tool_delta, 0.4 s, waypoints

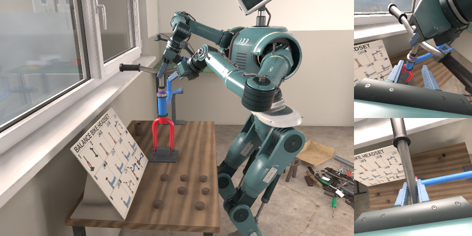R -79 266 1299, -47 88 4, 9 0 100, 21. L -9 264 1221, -56 53 64, 75 0 66, 48. Base. Camera 662, -1 34 94, 100 2 0

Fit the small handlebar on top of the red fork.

R499500500500500500526 L500500500500500500500 B500500500
